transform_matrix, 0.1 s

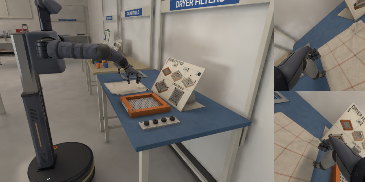R 626 -69 943, 0 0 -100, 100 5 0, 50, tips 15 14 125, 21 79 126, 4 79 126, -12 80 122, -27 82 109. L 604 178 943, 1 0 -100, -100 -8 -1, 51, tips 15 -14 124, 20 -80 125, 4 -79 125, -12 -80 122, -27 -82 109. Base. Camera 265 -1396 1388, 27 90 -36, 96 -28 0
right matrix: -0.054 0.999 0.005 0.626 0.999 0.054 0.002 -0.069 0.002 0.005 -1.000 0.943; gripper: 0.050; thumb: 0.015 0.014 0.125; index: 0.021 0.079 0.126; middle: 0.004 0.079 0.126; ring: -0.012 0.080 0.122; little: -0.027 0.082 0.109
left matrix: 0.084 -0.996 0.008 0.604 -0.996 -0.084 -0.002 0.178 0.003 -0.008 -1.000 0.943; gripper: 0.051; thumb: 0.015 -0.014 0.124; index: 0.020 -0.080 0.125; middle: 0.004 -0.079 0.125; ring: -0.012 -0.080 0.122; little: -0.027 -0.082 0.109
base: 0.000 0.000 0.000

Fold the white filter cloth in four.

right matrix: -0.088 0.996 0.004 0.614 0.996 0.088 0.002 -0.069 0.001 0.005 -1.000 0.943; thumb: 0.015 0.013 0.124; middle: 0.004 0.080 0.126; ring: -0.012 0.080 0.121; little: -0.028 0.082 0.110
left matrix: 0.091 -0.996 -0.001 0.590 -0.996 -0.091 0.002 0.176 -0.002 0.001 -1.000 0.943; thumb: 0.015 -0.013 0.124; index: 0.021 -0.080 0.125; middle: 0.004 -0.080 0.125
